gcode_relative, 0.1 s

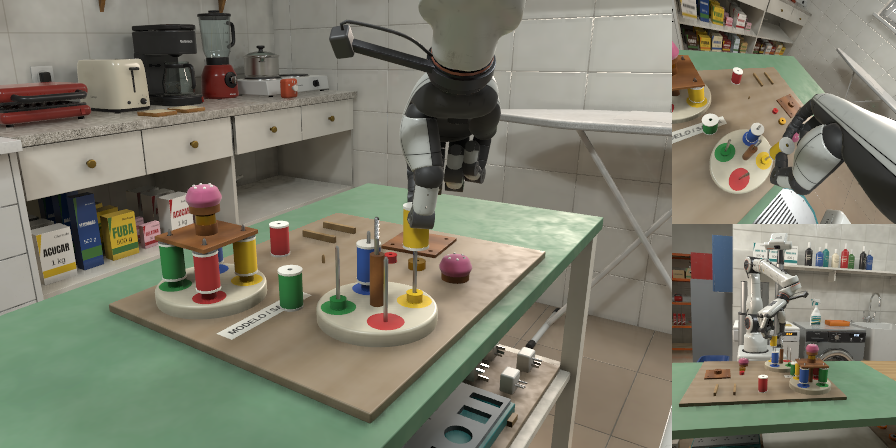R 471 56 131, 6 4 -100, 50 -86 -1, 13, tips 24 41 155, 25 87 156, 9 64 89, -14 61 80, -31 59 73. Camera 157 641 339, 57 -76 -30, -81 -59 -2

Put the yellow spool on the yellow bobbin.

G91 G1 X0.1 Y0.1 Z-11.9 A0.0 B0.0 C0.0 S0.0
